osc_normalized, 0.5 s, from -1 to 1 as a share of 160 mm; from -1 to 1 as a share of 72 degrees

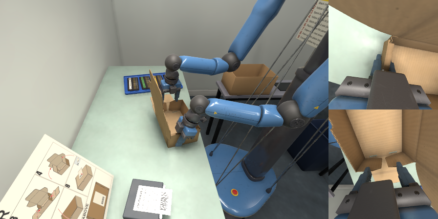R 525 -137 94, 3 -8 -100, 98 18 1, 71. L 512 97 24, 32 4 -95, 18 -98 2, 14. Base. Camera 639 563 635, -9 -75 -65, -99 11 2

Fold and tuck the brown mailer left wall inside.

[0.000, 0.000, 0.000, 0.000, 0.000, 0.000, -0.52, 0.020, -0.020, 0.096, 0.000, 0.000, 0.000, 0.79, 0.000, 0.000, 0.000]
